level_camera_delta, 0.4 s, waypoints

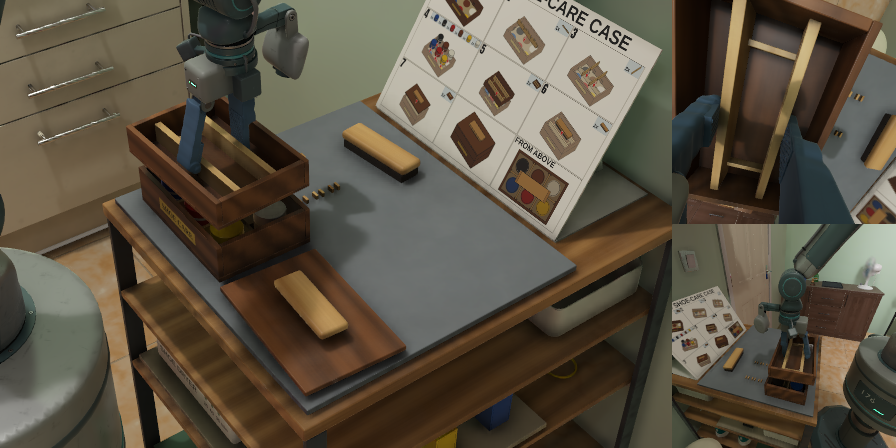R -131 899 1250, 1 100 0, 78 -1 63, 68. Base. Camera 1035, 0 64 77, 100 0 0

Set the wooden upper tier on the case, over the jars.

R491499501499507501490 B500500500
